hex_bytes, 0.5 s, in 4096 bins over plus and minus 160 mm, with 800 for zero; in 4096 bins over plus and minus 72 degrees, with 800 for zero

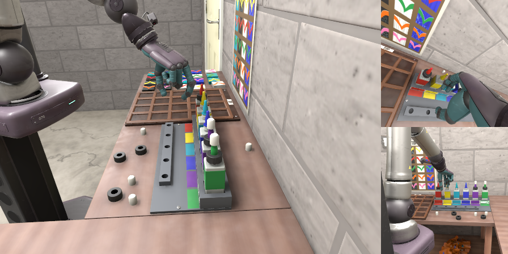R -50 238 641, -1 100 0, 95 1 -31, 44, tips 15 17 124, 24 77 125, 6 76 125, -10 40 66, -21 39 60. Base. Camera 370, -2 47 88, 100 4 0

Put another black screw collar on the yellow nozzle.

6976D39607FE7FD5B98AB800800800800800800800800800800800800800800800800800800
